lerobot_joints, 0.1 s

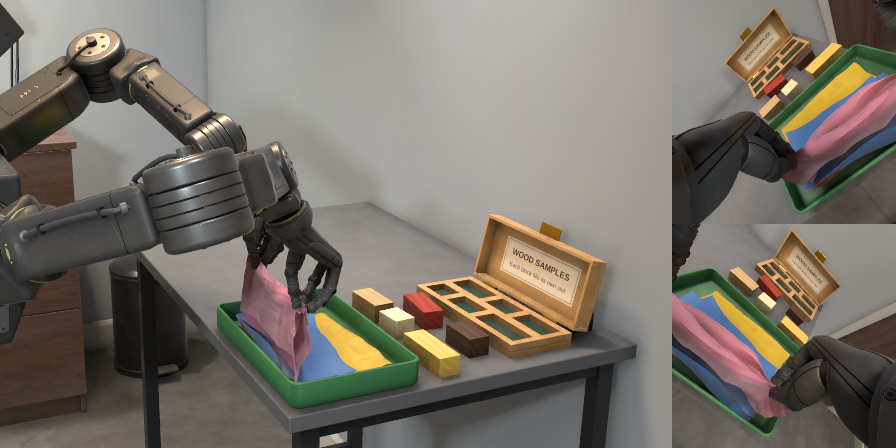R joints 126 54 -121 120 -98 68 -112, 484 -206 926, -17 0 -98, 98 -5 -17, 0, tips 13 26 104, 19 38 104, 3 39 106, -11 38 102, -24 40 91. L joints 122 13 -114 101 90 -65 84, 494 -26 926, -18 1 -98, -98 5 18, 0, tips 15 -32 104, 18 -43 106, 4 -44 103, -11 -38 102, -23 -40 92. Torso joints 594. Base. Camera -77 -1316 1412, 46 84 -29, 88 -47 2
{"right_j1.pos": 126.3, "right_j2.pos": 54.1, "right_j3.pos": -120.9, "right_j4.pos": 119.5, "right_j5.pos": -97.8, "right_j6.pos": 68.3, "right_j7.pos": -112.1, "right_grip.pos": 0, "right_thumb_x.pos": 13.3, "right_thumb_y.pos": 25.8, "right_thumb_z.pos": 104.2, "right_index_x.pos": 18.9, "right_index_y.pos": 38.3, "right_index_z.pos": 104.2, "right_middle_x.pos": 2.7, "right_middle_y.pos": 39.0, "right_middle_z.pos": 105.8, "right_ring_x.pos": -10.8, "right_ring_y.pos": 37.8, "right_ring_z.pos": 102.1, "right_little_x.pos": -23.5, "right_little_y.pos": 39.5, "right_little_z.pos": 91.4, "left_j1.pos": 121.5, "left_j2.pos": 13.4, "left_j3.pos": -114.3, "left_j4.pos": 101.2, "left_j5.pos": 90.2, "left_j6.pos": -65.0, "left_j7.pos": 84.3, "left_grip.pos": 0, "left_thumb_x.pos": 14.7, "left_thumb_y.pos": -32.1, "left_thumb_z.pos": 103.8, "left_index_x.pos": 18.5, "left_index_y.pos": -42.9, "left_index_z.pos": 105.8, "left_middle_x.pos": 4.4, "left_middle_y.pos": -44.0, "left_middle_z.pos": 103.4, "left_ring_x.pos": -10.6, "left_ring_y.pos": -38.2, "left_ring_z.pos": 102.3, "left_little_x.pos": -22.8, "left_little_y.pos": -39.9, "left_little_z.pos": 91.9, "t1.pos": 593.6, "forward.pos": 0.0, "left.pos": 0.0, "turn_left.pos": 0.0}

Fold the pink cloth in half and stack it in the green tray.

{"right_j1.pos": 123.7, "right_j2.pos": 51.8, "right_j3.pos": -121.0, "right_j4.pos": 114.5, "right_j5.pos": -96.2, "right_j6.pos": 67.0, "right_j7.pos": -114.9, "right_grip.pos": 0, "right_thumb_x.pos": 14.9, "right_thumb_y.pos": 45.9, "right_thumb_z.pos": 96.9, "right_index_x.pos": 15.6, "right_index_y.pos": 27.7, "right_index_z.pos": 99.3, "right_middle_x.pos": 4.1, "right_middle_y.pos": 32.3, "right_middle_z.pos": 102.1, "right_ring_x.pos": -10.8, "right_ring_y.pos": 37.7, "right_ring_z.pos": 102.1, "right_little_x.pos": -23.5, "right_little_y.pos": 39.9, "right_little_z.pos": 91.3, "left_j1.pos": 119.0, "left_j2.pos": 12.2, "left_j3.pos": -115.0, "left_j4.pos": 96.2, "left_j5.pos": 91.6, "left_j6.pos": -64.1, "left_j7.pos": 80.2, "left_grip.pos": 0, "left_thumb_x.pos": 17.5, "left_thumb_y.pos": -64.7, "left_thumb_z.pos": 84.8, "left_index_x.pos": 14.6, "left_index_y.pos": -19.4, "left_index_z.pos": 93.3, "left_middle_x.pos": 4.3, "left_middle_y.pos": -39.5, "left_middle_z.pos": 101.0, "left_ring_x.pos": -10.3, "left_ring_y.pos": -38.5, "left_ring_z.pos": 102.2, "left_little_x.pos": -23.5, "left_little_y.pos": -40.5, "left_little_z.pos": 91.9, "t1.pos": 593.7, "forward.pos": 0.2, "left.pos": 0.2, "turn_left.pos": 0.0}
